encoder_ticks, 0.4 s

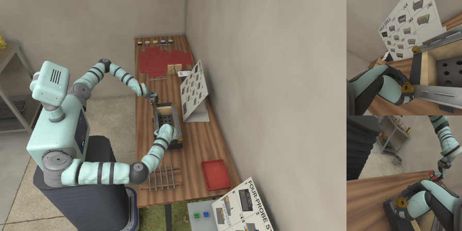R joints 79 24 -76 71 133 -71 -41, 446 68 996, 0 0 -100, -39 92 0, 20, tips 12 24 104, 20 56 106, 6 56 105. L joints 47 84 -60 116 71 -92 126, 446 408 995, -1 0 -100, -71 -70 0, 20, tips 13 -22 104, 20 -56 106, 5 -54 104. Torso joints 342. Base. Camera 428 -725 2026, 9 69 -72, 99 -13 0
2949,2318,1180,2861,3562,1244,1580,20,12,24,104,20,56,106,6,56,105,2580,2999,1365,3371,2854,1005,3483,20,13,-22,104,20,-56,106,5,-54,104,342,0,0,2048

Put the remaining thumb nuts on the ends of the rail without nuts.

2956,2338,1154,2900,3529,1311,1629,5,13,28,103,20,53,104,6,54,104,2566,3015,1372,3379,2822,1067,3417,6,12,-25,104,20,-54,105,5,-53,104,343,0,0,2048
